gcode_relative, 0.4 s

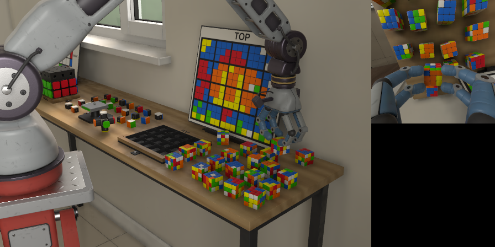R 307 -625 861, 0 -1 -100, 98 18 0, 29, tips 18 -23 130, 18 22 131, -18 22 131, -18 -23 131. Base. Camera -568 -62 1286, 89 -31 -34, -34 -94 -2

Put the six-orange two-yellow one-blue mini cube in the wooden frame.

G91 G1 X76.5 Y52.5 Z3.8 A0.3 B0.0 C-38.7 S13.5
